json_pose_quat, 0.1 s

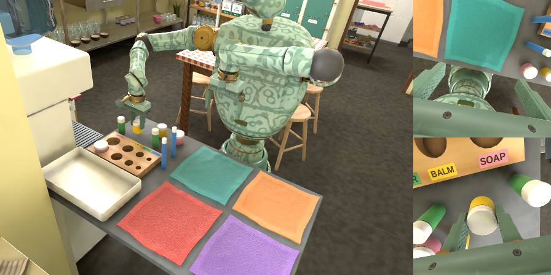R 372 -386 71, 0 0 -100, -1 -100 0, 41. L 348 -14 277, 0 0 -100, 0 -100 0, 110. Base. Camera 1213 346 816, -74 -35 -58, -49 86 11
{"right": {"position": [0.372, -0.386, 0.071], "rotation": [0.001, 1.000, -0.007, 0.002], "gripper": 0.041}, "left": {"position": [0.348, -0.014, 0.277], "rotation": [0.000, -1.000, 0.000, 0.000], "gripper": 0.110}, "base": [0.000, 0.000, 0.000]}

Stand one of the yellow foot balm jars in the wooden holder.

{"right": {"position": [0.388, -0.382, 0.102], "rotation": [0.001, 1.000, -0.007, 0.001], "gripper": 0.038}, "base": [0.000, 0.000, -0.001]}
